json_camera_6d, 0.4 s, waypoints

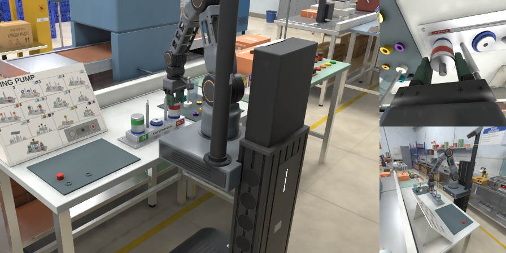R -65 -110 1691, -4 90 43, -64 31 -71, 51. Base. Camera 730, 4 -90 -43
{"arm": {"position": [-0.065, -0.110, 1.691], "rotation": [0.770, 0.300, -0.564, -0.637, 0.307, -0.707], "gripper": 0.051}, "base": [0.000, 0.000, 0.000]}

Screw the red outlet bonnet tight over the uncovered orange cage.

{"arm": {"position": [-0.065, -0.109, 1.691], "rotation": [0.700, 0.328, -0.635, -0.714, 0.274, -0.645], "gripper": 0.066}, "base": [0.000, 0.000, 0.000]}
